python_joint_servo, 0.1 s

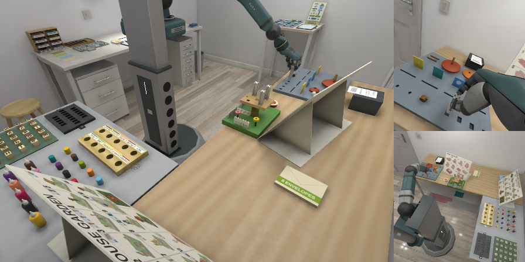R joints 69 71 63 4 31, 361 -690 897, 34 -3 -94, -5 -100 1, 2, tips 15 35 124, 16 61 125, 7 44 64. Torso joints 748. Base. Camera -862 -1003 1357, 60 51 -62, 63 -77 -2
arm.servo_j([1.199, 1.236, 1.108, 0.068, 0.534])
arm.gripper.move(0.002)
arm.move_thumb(0.015, 0.035, 0.124)
arm.move_index(0.016, 0.061, 0.125)
arm.move_middle(0.007, 0.044, 0.064)
torso.move(0.748)
base.move(0.000, 0.000, 0.000)

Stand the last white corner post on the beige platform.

arm.servo_j([1.222, 1.176, 1.145, 0.100, 0.542])
arm.gripper.move(0.000)
arm.move_thumb(0.016, 0.043, 0.122)
arm.move_index(0.017, 0.054, 0.123)
arm.move_middle(0.007, 0.045, 0.063)
